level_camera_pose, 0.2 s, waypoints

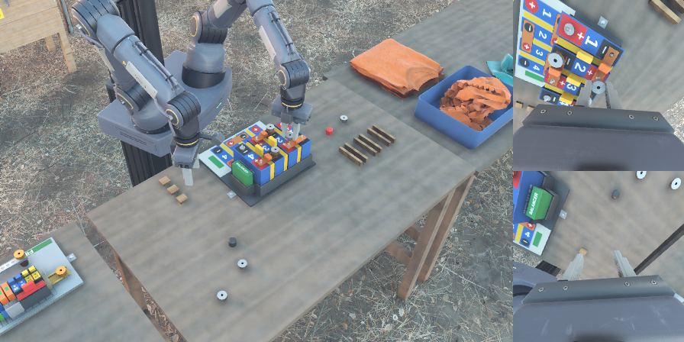R -176 997 951, 1 100 0, -17 0 -99, 57. L 105 1038 1154, 0 100 0, 90 0 -44, 25. Base. Camera 1213, 0 72 69, 100 0 0
R456749488501600500483500401057 L526760539500600500590500456025 B500500500

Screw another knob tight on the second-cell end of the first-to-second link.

R456749488501600500484500401057 L526762539500600500589500455001
